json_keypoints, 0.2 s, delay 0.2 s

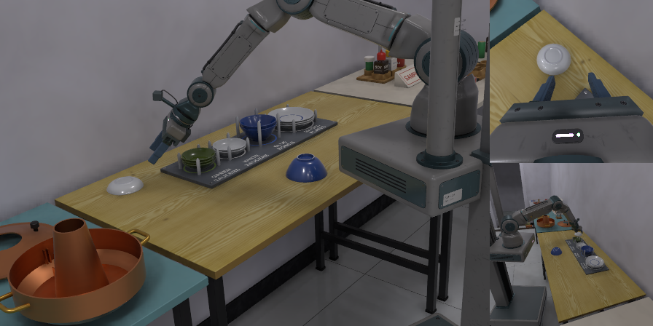R 618 507 78, 36 57 -74, 90 -42 11, 66. Base. Camera -896 1017 679, 82 -43 -38, -49 -87 -8
{"arm": {"points": [575.1, 439.0, 166.4, 579.9, 525.2, 72.7, 656.9, 488.9, 82.4]}, "base": [0.0, 0.0, 0.000]}

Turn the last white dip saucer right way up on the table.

{"arm": {"points": [553.5, 501.9, 130.9, 581.9, 603.8, 59.8, 649.4, 551.2, 63.0]}}
